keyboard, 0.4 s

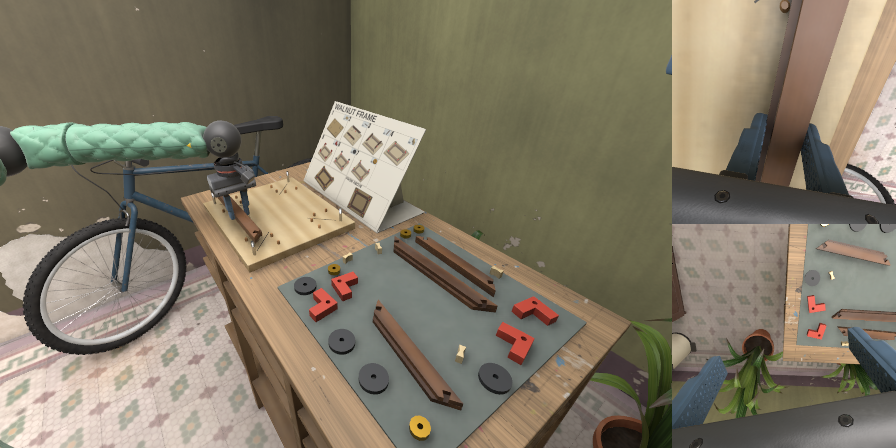R 318 36 248, 0 100 0, -77 0 64, 110. L -284 458 779, 0 100 0, -83 0 -56, 32. Base. Camera 519, -1 54 84, 100 3 0

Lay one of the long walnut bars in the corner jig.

L> f12 x32
